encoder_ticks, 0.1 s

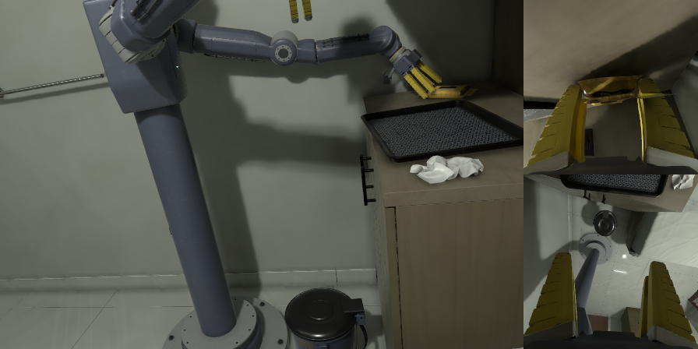R joints 112 54 -86 121 -113 127 -146, 450 -276 1228, 0 0 -100, -17 -98 0, 110. L joints 68 -7 -18 22 47 -60 -16, 924 19 923, 55 -36 -75, 61 79 7, 85. Camera 269 -1250 1252, 2 93 -37, 98 -9 -18
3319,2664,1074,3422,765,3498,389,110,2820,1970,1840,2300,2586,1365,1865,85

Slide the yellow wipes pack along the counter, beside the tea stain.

3319,2665,1074,3422,765,3498,388,110,2747,1987,1837,2479,2571,1259,1975,79
